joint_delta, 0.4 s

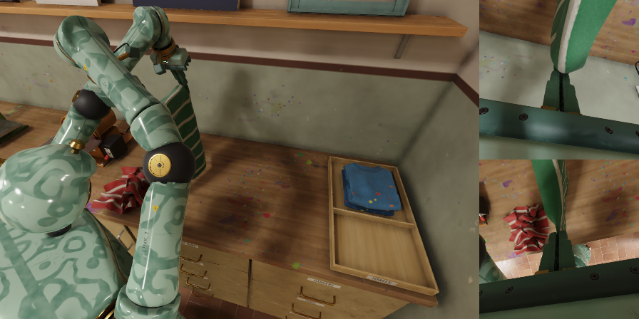R joints 149 -11 -67 58 -131 143 2, 409 111 418, 33 12 -94, 36 -93 1, 2. L joints 137 11 -73 40 138 -149 -72, 634 190 408, 38 9 -92, -34 94 -5, 2. Torso joints 218. Base. Camera 161 -432 738, 57 45 -68, 61 -79 -1

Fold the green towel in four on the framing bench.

R500500500500500500501499 L500500500500500500499499 B500500500
